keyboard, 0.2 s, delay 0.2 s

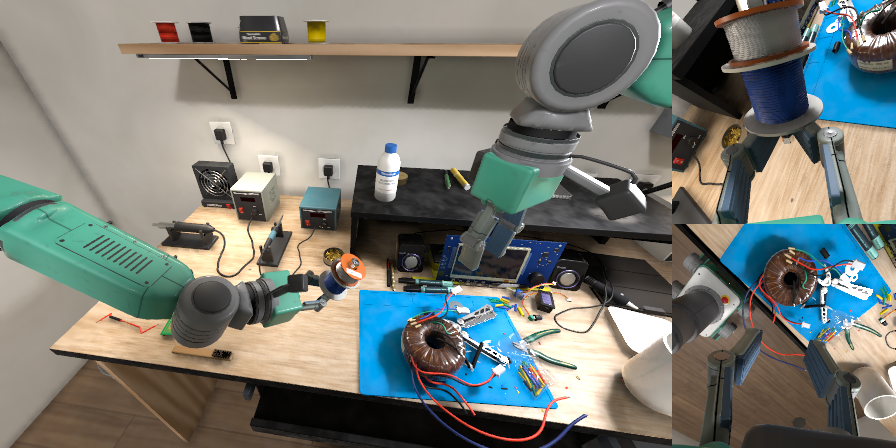R 196 230 254, -1 100 0, 88 1 47, 40. L -17 389 328, 73 42 54, 42 34 -84, 10. Base. Camera 531, 0 59 81, 100 0 0

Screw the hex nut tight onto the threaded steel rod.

R> d45 s6 L> d21 f4 w9 i2 q2 j8 x10
